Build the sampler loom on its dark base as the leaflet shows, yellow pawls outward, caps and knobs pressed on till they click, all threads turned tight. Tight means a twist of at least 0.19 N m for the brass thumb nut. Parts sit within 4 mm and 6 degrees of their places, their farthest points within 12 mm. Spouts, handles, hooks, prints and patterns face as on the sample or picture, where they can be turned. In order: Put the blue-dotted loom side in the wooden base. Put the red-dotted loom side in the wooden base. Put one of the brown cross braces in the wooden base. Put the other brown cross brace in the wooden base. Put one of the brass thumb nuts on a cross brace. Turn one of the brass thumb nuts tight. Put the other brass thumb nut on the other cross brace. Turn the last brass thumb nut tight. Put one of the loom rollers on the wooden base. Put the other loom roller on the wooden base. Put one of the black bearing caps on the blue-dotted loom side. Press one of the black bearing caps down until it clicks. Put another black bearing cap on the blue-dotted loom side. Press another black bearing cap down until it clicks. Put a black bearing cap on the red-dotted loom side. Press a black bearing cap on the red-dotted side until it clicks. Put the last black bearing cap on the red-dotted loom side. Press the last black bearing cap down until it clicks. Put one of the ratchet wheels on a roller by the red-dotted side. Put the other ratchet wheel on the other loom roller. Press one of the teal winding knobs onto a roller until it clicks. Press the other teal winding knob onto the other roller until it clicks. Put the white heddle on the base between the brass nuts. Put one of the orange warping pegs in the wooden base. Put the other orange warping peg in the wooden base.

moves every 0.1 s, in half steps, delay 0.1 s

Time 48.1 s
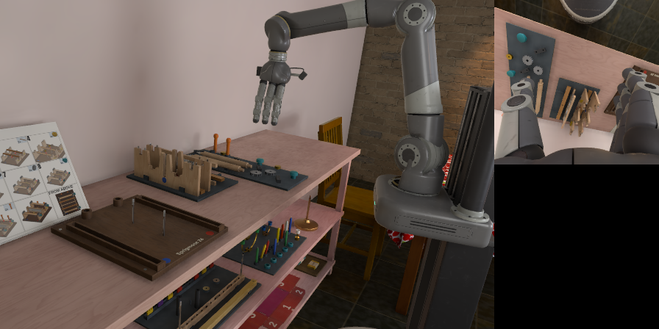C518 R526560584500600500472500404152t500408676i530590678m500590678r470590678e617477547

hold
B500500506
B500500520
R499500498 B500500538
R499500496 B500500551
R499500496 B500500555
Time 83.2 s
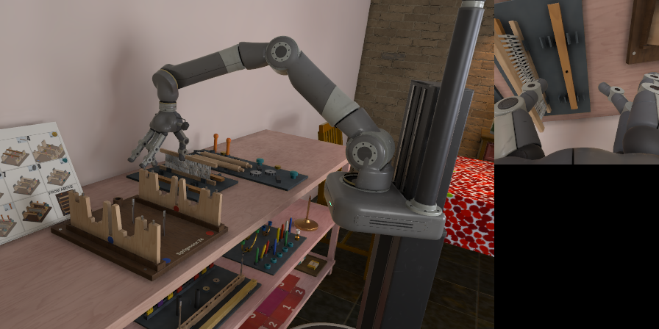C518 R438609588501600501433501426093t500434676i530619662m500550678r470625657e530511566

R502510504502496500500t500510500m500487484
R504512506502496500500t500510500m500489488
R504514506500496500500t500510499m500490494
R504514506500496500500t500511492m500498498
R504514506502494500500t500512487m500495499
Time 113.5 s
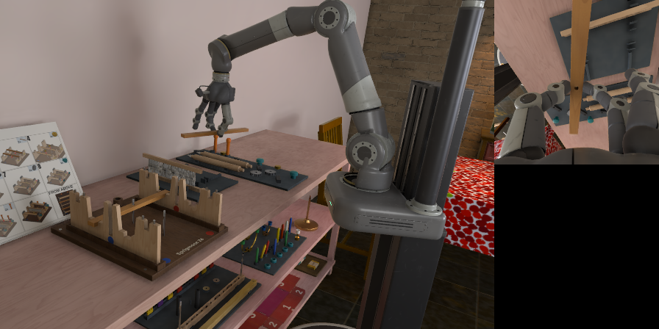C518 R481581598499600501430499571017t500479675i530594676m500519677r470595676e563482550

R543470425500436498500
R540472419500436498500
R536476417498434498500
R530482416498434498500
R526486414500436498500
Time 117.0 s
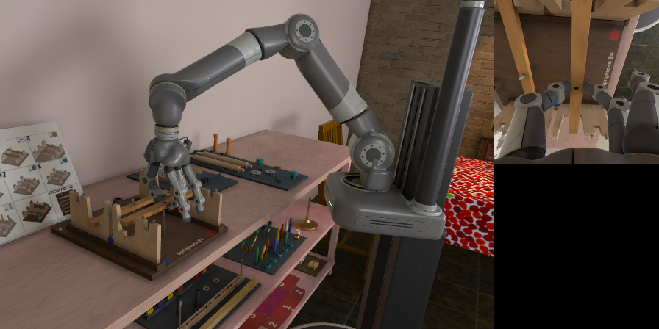C518 R455608491500600499586499449017t500479675i530594676m500519677r470595677e533497534

R498506502502500500500
R498510502
R500512500
R500512502502500500500
R500510502
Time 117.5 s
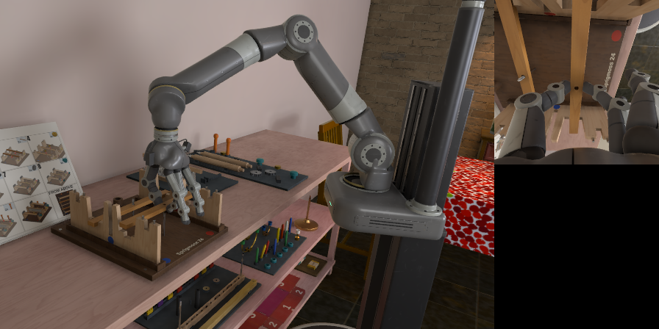C518 R455610491500600500586500450017t500479675i530594676m500519677r470595677e532498534

R500510500
R500510500
R500510500
R500510500
R500510500
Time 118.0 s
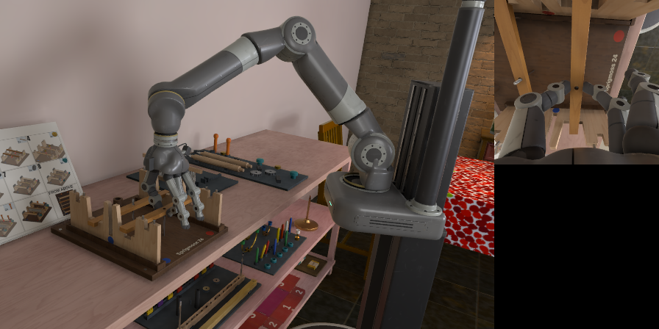C518 R454613491501600501586500449017t500479675i530594676m500519677r470595677e531499534

R500510500
R502510502
R502512502
R500512500
R500510500
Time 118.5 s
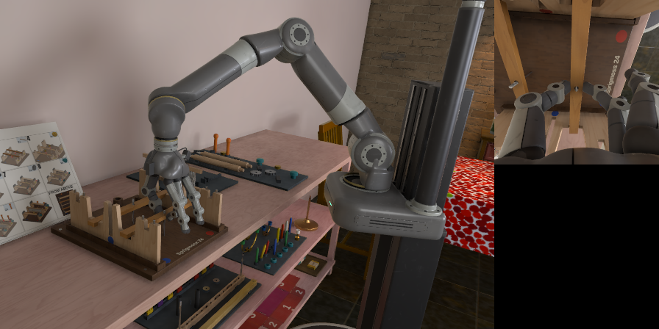C518 R455616491500600501586500449017t500479675i530594676m500519677r470595677e530500534

R500510500
R500510500
hold
hold
hold
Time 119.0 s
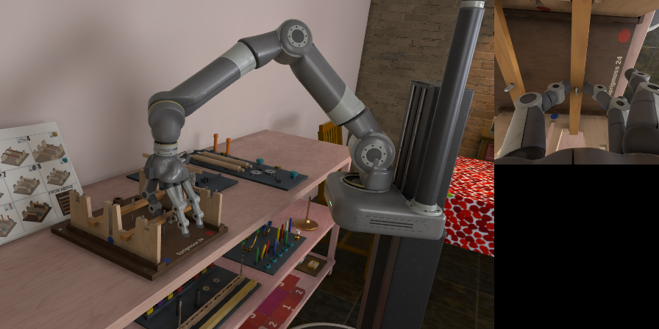C518 R454618491500600501586500449017t500479675i530594676m500519677r470595677e529501534

Rt500512496m500481493
R500500500t500503499m500494498
Rt500499500m500501500
R500500500t500498500m500502500
Rt500497500m500503500
R500496500t500496500i500502499m500504500r500502499
R500480500t500487500i500515492m500513500r500516492
R500458502500504500500t500489501i500517491m500511501r500520488
R507432514500520500500i500521488r500520487
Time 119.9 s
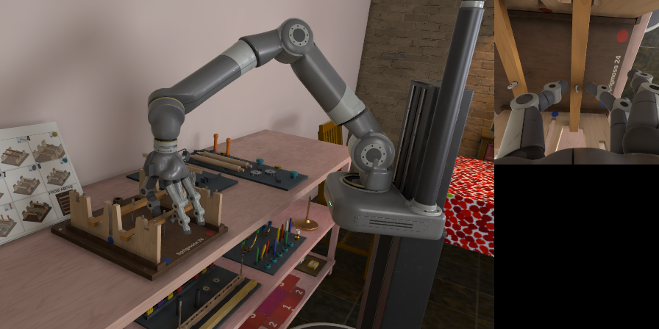C518 R454615491500600501586500449036t500469675i530602672m500529677r470605672e530500534

R514416527500534500500i500517488r500511491
R525420548500542500500t500498500i500512491r500510492
R537434568500548500500m500501500r500505496
R542450579500552500500r500505496
R546464585500556500500i500503497r500505496
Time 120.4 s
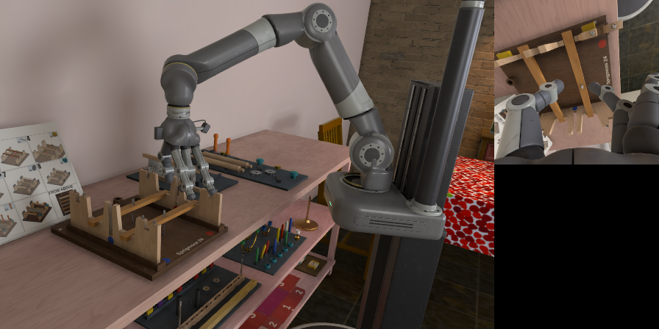C518 R461595504500600501561501421046t500464676i530622659m500534678r470620661e544489536

R546476589500558498500r500504496
R547482593500558498500
R549488593502558498500i500504497r500504496
R551492593502558498500r500503497
R549496593500558500500i500503498
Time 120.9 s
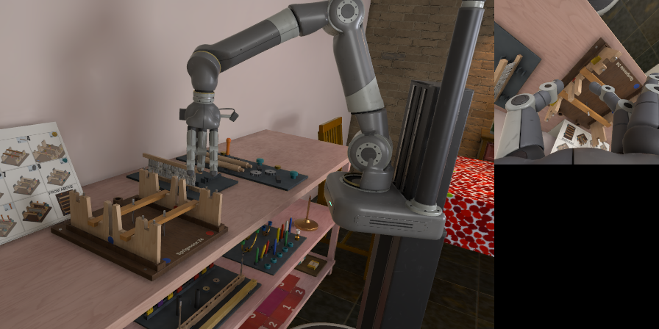C518 R475589529500600500509500400047t500464676i530623658m500534678r470621660e563480538

R549500593500558500500
R549502593502558498500r500503497
R548504591502558498500
R548506591500558500500r500503497
R549508593500558500500r500503497
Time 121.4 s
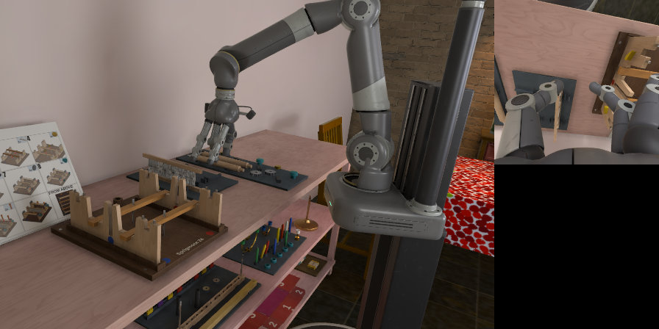C518 R488590555500600500453500412047t500464676i530624658m500534678r470619662e574477538

R549510593502558500500r500503497
R549512593502558500500r500507494
R548512591500558500500
R548514591500558500500r500508493
R549516593502558500500r500503497
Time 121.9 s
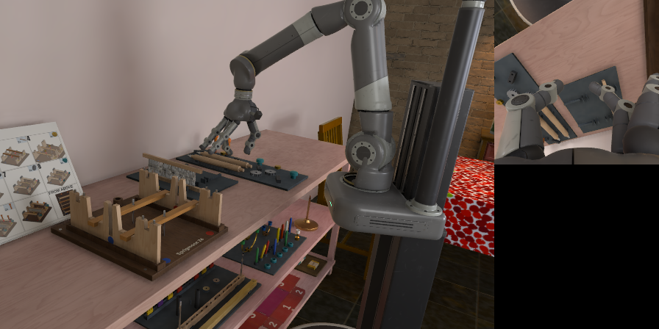C518 R502593581500600500413500451047t500464676i530624658m500534678r470623658e579476540

R548516591502558500500
R548518591500558500500
R548520591500558500500
R546520591502558498500
R546522589502558500500
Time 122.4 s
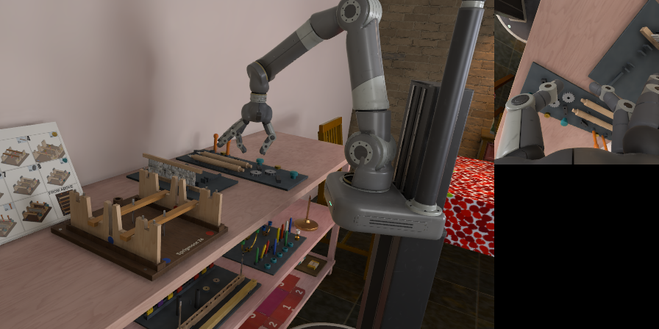C518 R516598607500600500400500507047t500464676i530624658m500534678r470625657e577477547

R546524589500558500500
R548524591500558500500
R548526591502558500500
R548526589502558500500
R546528587502558500500
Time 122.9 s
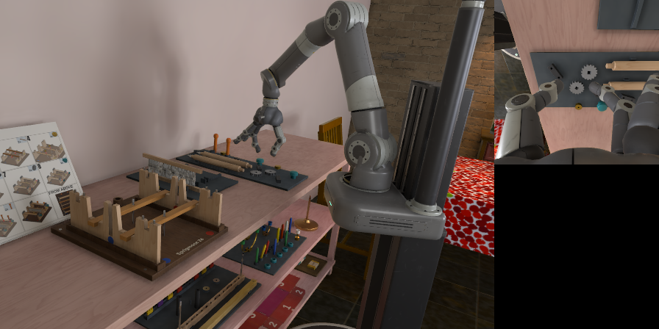C518 R529605632500600500420500560047t500464676i530624658m500534678r470625657e571482559

R546532587502556500500e486528557
R544536587502552502500
R546538585502548502500
R539540573502542500500
R530542558502534500500
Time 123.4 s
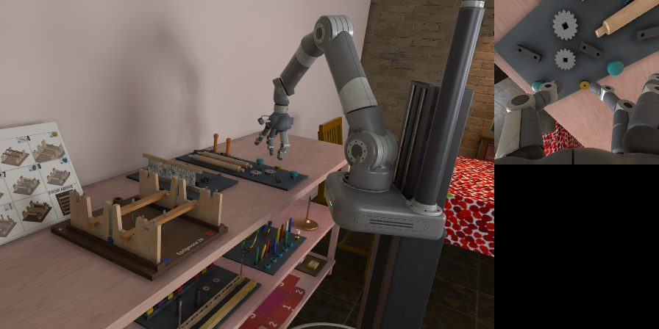C518 R542615656500600500461500592047t500464676i530624658m500534678r470625657e567491576

R519538537502522500500
R507528516502512500500
R502514504
hold
hold
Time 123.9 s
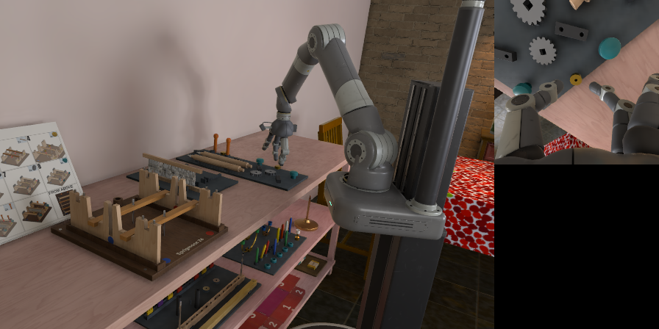C518 R546622663500600500476500597047t500464676i530624658m500534678r470625657e564497584

hold
hold
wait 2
R498516500t500508500m500491500
R496530498t500512500m500488500
R498532498t500512500m500488500
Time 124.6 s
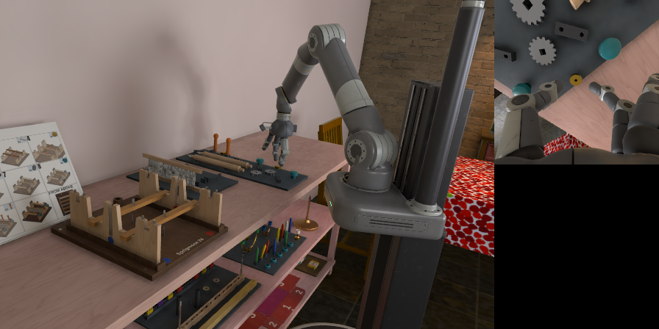C518 R545624663500600500475500597044t500465676i530624658m500532678r470625657e564498584

R500526500t500508500m500498500
R500516500t500504499i500500499m500494498r500498502
R500504500t500507497i500497502m500486495r500493506
Rt500512495i500494505m500479492r500493506
Rt500513496i500493505r500492506
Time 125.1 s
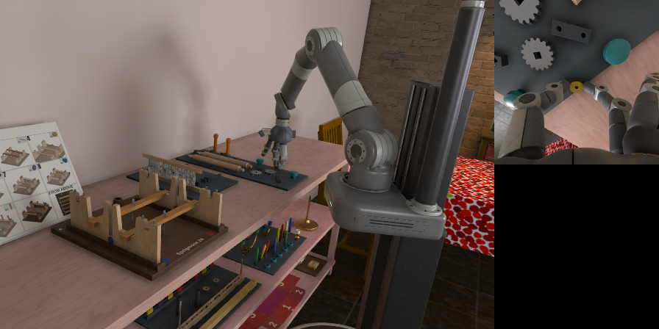C518 R545629663500600500475500597022t500476675i530620661m500521677r470623659e562500586

Ri500494504r500492506
Ri500496503m500483494r500492506
Rt500512496r500492505
Ri500502499r500492505
Rm500482493r500492505
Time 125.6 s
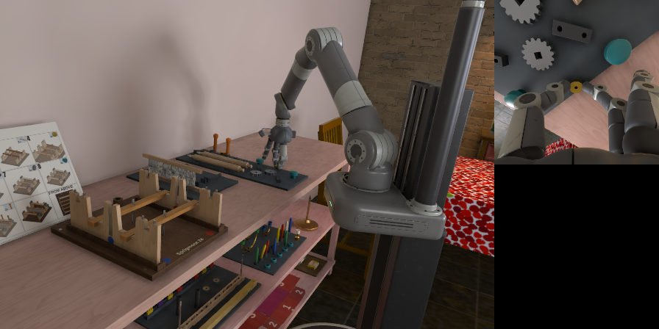C518 R545629663500600500475500597020t500477675i530608670m500520677r470610668e562500586

Ri500499500r500492505
R500498500r500492504
R498480500i500498501
R496456494500498502500i500495503r500496502
R484432477500494502500i500494503r500496501
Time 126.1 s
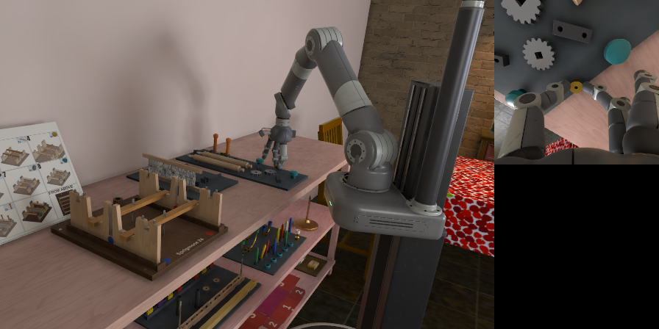C518 R545628663500600500475500597020t500477675i530607670m500520677r470598675e563499586

R471422458500492500500
R456428439500490498500i500496502
R447440428500490498500i500495502
R442452420498488500500
R440458418498488500500
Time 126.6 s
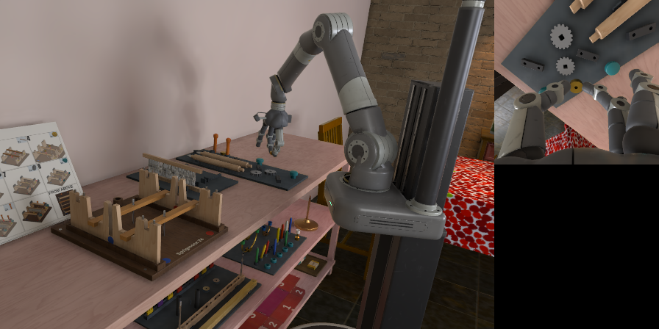C518 R536609650500600501468499595020t500477675i530599674m500520677r470594676e565488570

R438464418498488498500i500497501
R436470414498488498500
R436474414498488500500
R438476414500488500500
R438480414500488500500
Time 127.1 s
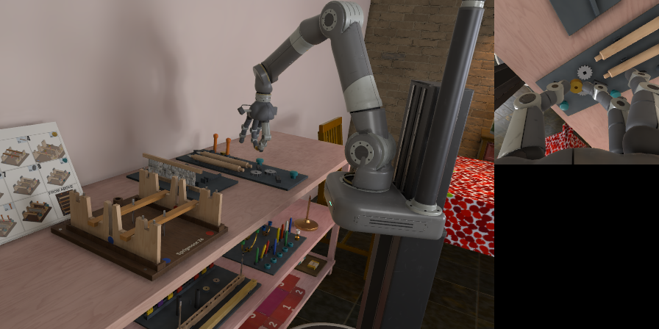C518 R518599627500600500457500590020t500477675i530594676m500520677r470594676e568482556

R436482412498488500500
R436482414498486500500
R436484414498486500500
R436486414500488500500
R436488412500488500500
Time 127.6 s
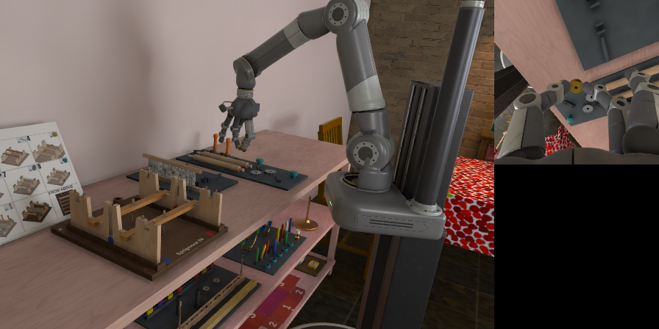C518 R500594602500600500446500584020t500477675i530594676m500520677r470594676e568479546

R436490412498488500500
R436492412498488500500
R436492412500488500500
R436494412500488500500
R436496412498488500500
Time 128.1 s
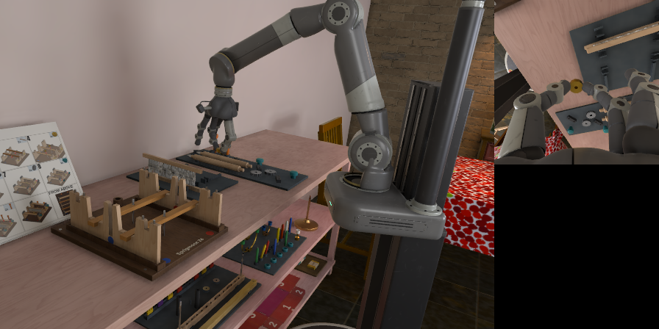C518 R482591578500600501437500577020t500477675i530594676m500520677r470594676e564480541

R436496414498488502500
R436498412500486502500
R436500412500488500500
R436502410498488500500
R436504414500488502500
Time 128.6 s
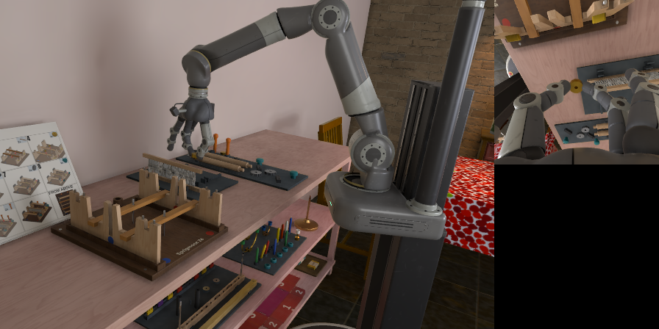C518 R464591553501600501428500569020t500477675i530594676m500520677r470594676e554484536

R436506412500488502500
R436508410498488500500
R436512414498488500500e447536484
R436514414500488502500e447540482
R438520416500488502500e446546474
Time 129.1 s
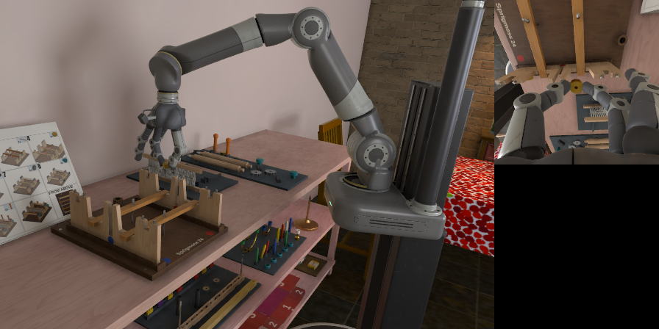C518 R446593528501600500420501560020t500477675i530594676m500520677r470594676e539492531

R440528416500488502500
R447538428500490502500
R458546443498492502500
R476542468
R491532489500498502500
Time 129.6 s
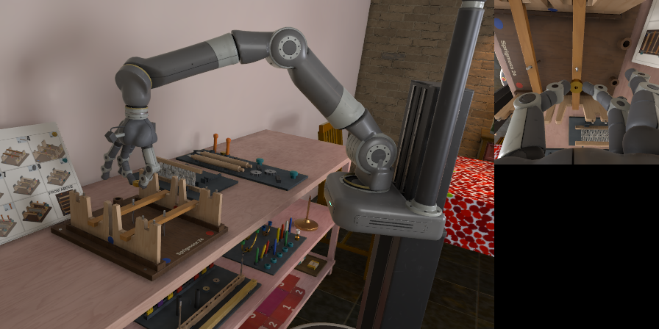C518 R431602507501600501414500552020t500477675i530594676m500520677r470594676e524507523

R498516500
hold
hold
hold
hold
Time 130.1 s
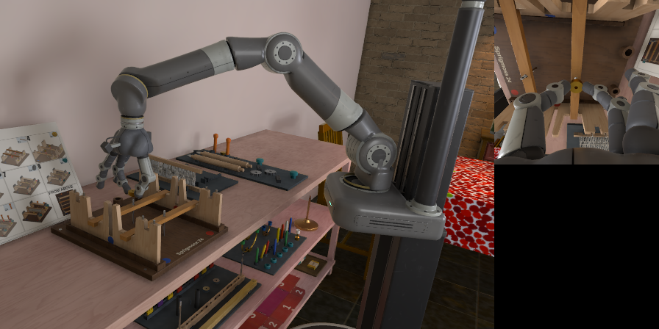C518 R429607506500600501414500551020t500477675i530594676m500520677r470594676e522509522

hold
hold
R502508500
R502516498504500500500
R500520498
R500520498
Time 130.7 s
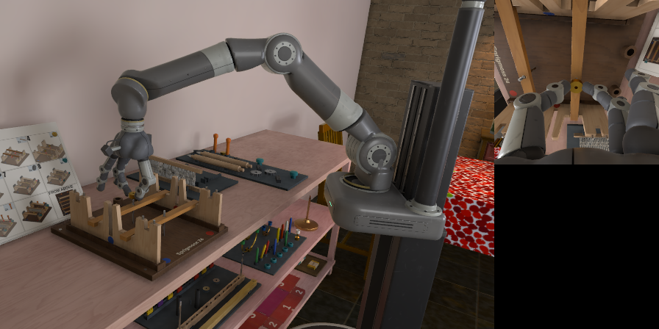C518 R430609505500600502414499551020t500477675i530594676m500520677r470594676e522509521

R500518502
R500514502
R500508500
hold
hold
hold
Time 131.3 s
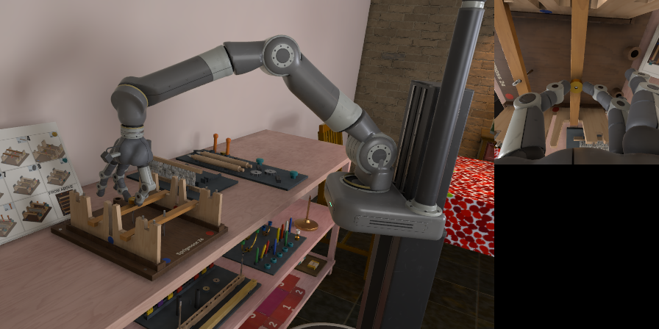C518 R429613505500600502414499551021t500476675i530594676m500521677r470594676e521510521

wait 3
Rt500506498m500491497
Rt500499500m500499500
Rt500498500m500501500
Rt500497500m500502500
Rt500496500m500503500
R500502500t500494500i500509496m500507500r500509496
Ri500519490r500519490
Ri500520489m500505500r500518490
Ri500516489r500516490
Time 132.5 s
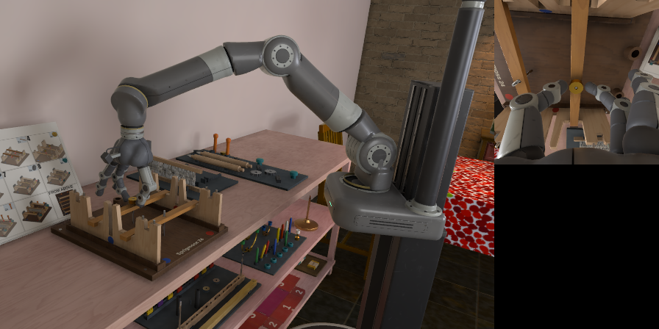C518 R429613506500600502414499551033t500470675i530603672m500527678r470603672e521511521

Ri500511491r500513491
Ri500505496r500510492
Rt500499501i500506495r500506495
R500498502498500500500r500503497
R500498502496500500500i500505496
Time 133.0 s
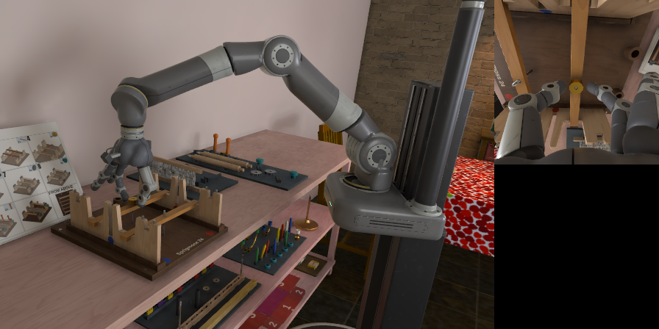C518 R429613505500600502414499551037t500469675i530619662m500529678r470623659e521511521

R496498504496500500500i500505496
R490498507i500505496r500501499
R480500499
R465502484
R455500485
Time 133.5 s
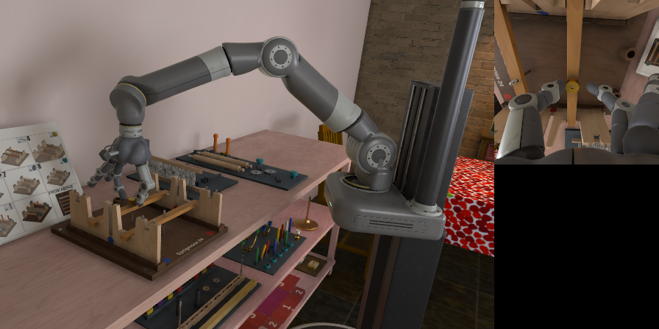C518 R427612506500600500414500551039t500467676i530624658m500529678r470624657e520512522

R454500505t500503499
R468500530
R487500549t500503499
R512500555t500503499
R538500558
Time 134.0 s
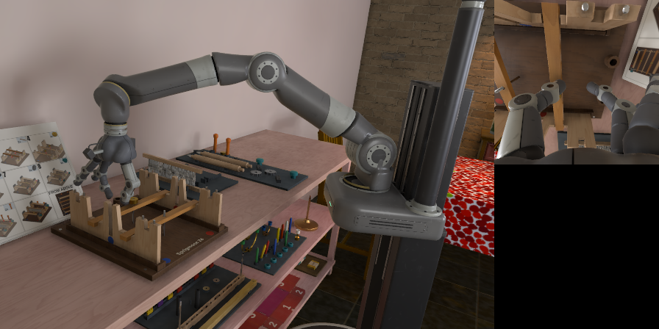C518 R417612508500600500414500551036t500470675i530625657m500529678r470624657e513521522

R552502529
R550502493t500495501
R532500468t500497501
R513498453t500497501
R488500447t500497501
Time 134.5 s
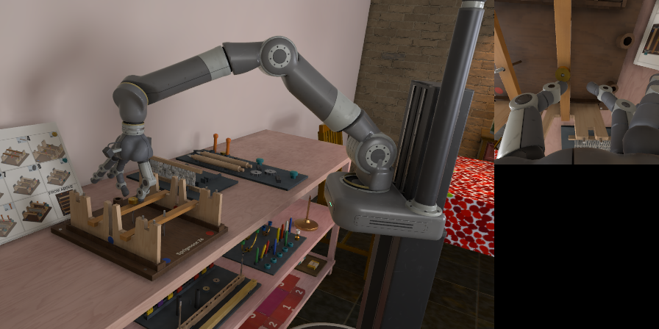C518 R428613513500600500414500551036t500470675i530625657m500529678r470624657e521511525

R464500450
R454502477
R455500509t500502500
R468500530t500502500
R487500547t500503499
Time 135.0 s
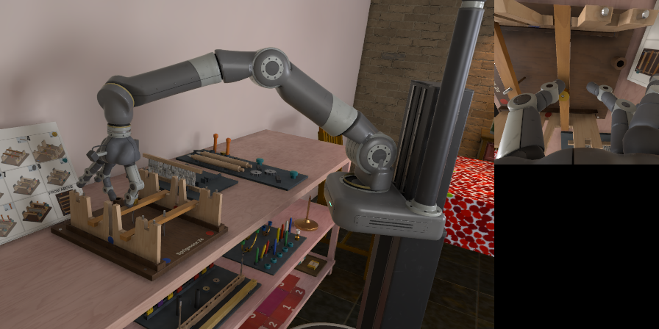C518 R420613505500600500414500551040t500466676i530625657m500529678r470624657e515520520

R512500555
R536500562t500502499
R553502541t500496501
R550502497t500494502
R534500466t500497501
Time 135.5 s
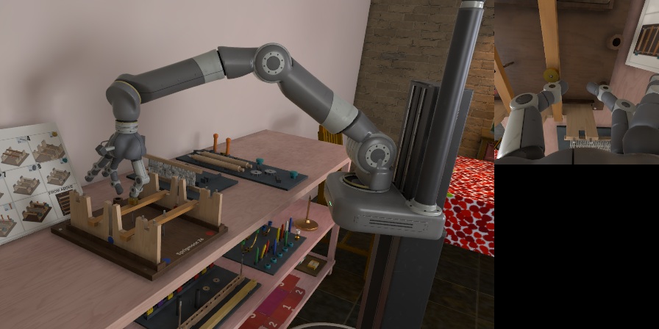C518 R424612516500600500414500552035t500471675i530625657m500529678r470624657e518514526

R515498451
R490500449t500498501
R465500452
R452502479
R454502507
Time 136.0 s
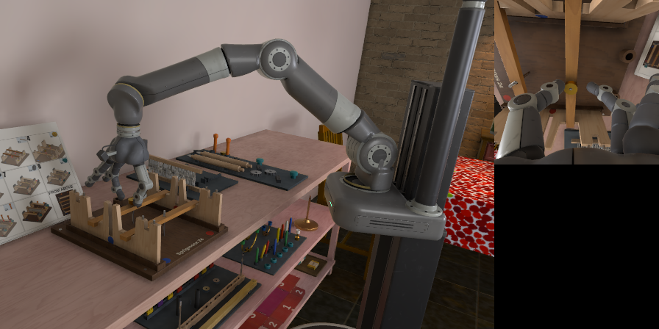C518 R425612505500600500414500551040t500466677i530625657m500529678r470624657e518514521

R468500530t500503499
R487498549
R512500555
R536500560t500501499
R552502533t500496501e530450528
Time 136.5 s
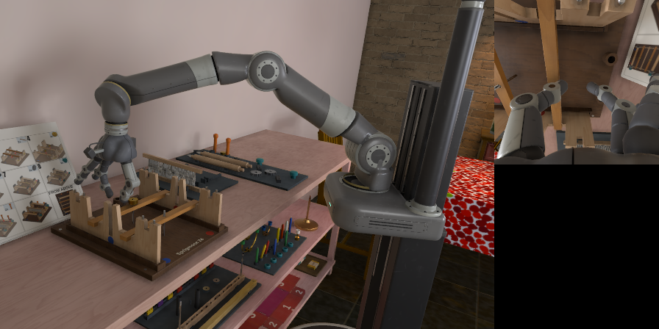C518 R418612511500600500414499552032t500473674i530625657m500529678r470624657e514520523

R550502495t500495501e531454512
R532500468t500497501
R513498451
R490498447t500497501
R465500454
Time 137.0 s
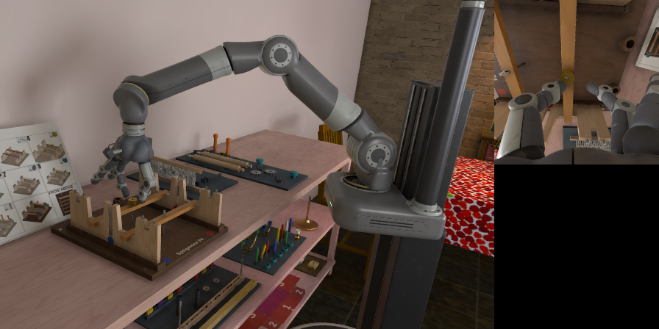C518 R428612510500600500414500551039t500467676i530625657m500529678r470624657e521511524

R454502479
R454502507t500502500
R468500530
R487500547t500503499
R510500555t500504499
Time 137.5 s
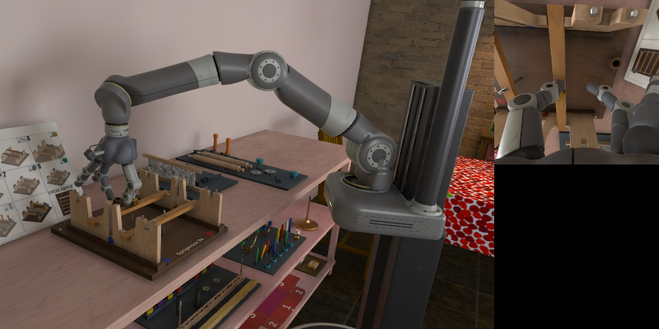C518 R418612506500600500414500551040t500466677i530625657m500529678r470624657e514521521

R536502562
R555500538
R550500497t500495501
R535500461t500497501
R522500446
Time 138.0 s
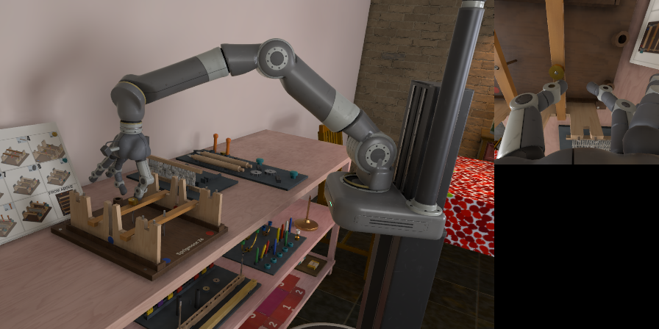C518 R426613515499600500414500551036t500470675i530625657m500529678r470624657e520512526

R510498449
R504500474t500499500
hold
R500500504
hold
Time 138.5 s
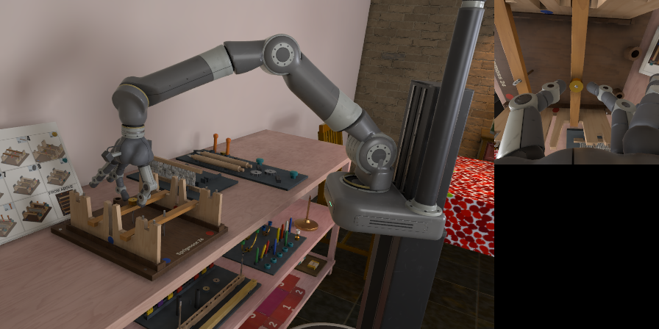C518 R430613506500600500414500551038t500468676i530625657m500529678r470624657e521510522

hold
hold
hold
R498500528t500502500m500498500
R495500544t500506498i500496503m500491498r500496503
